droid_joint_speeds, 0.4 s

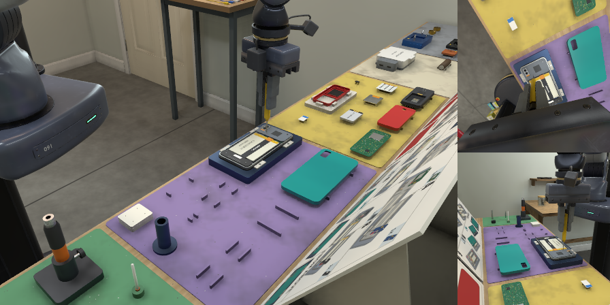R joints -28 48 78 0 54 145, 507 232 100, 0 0 -100, 89 -46 0, 11. Torso joints 545. Base. Camera 713 -456 449, -33 77 -55, 92 38 -1

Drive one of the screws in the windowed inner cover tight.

[0.01, 0.02, -0.03, 0.00, 0.03, -2.20, 1.00, 0.000, 0.000, 0.000, 0.000]
